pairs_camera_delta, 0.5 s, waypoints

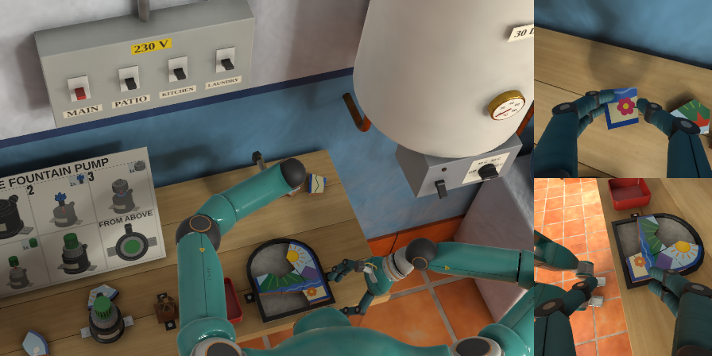R 169 269 1921, -71 45 55, -13 -84 52, 71, tips 0 -44 145, 12 43 146, -12 44 146. L -38 35 2086, -39 19 90, 83 -36 43, 35, tips 0 27 145, 12 -19 145, -12 -32 147. Base. Camera 1811, 7 -54 -84

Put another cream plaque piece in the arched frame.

R: position x=+0 y=+0 z=+1 grip=-1 thumb thumb_x=+0 thumb_y=+0 thumb_z=+0 index index_x=+0 index_y=+0 index_z=+0 middle middle_x=+0 middle_y=-1 middle_z=+0 | L: position x=+21 y=+91 z=-81 rotation rx=-0.9 ry=+8.0 rz=+11.7 grip=-14 thumb thumb_x=+0 thumb_y=-12 thumb_z=-3 index index_x=+0 index_y=-4 index_z=+1 middle middle_x=+0 middle_y=+18 middle_z=-4 | base forward=+0 left=+0 turn_left=+0.0
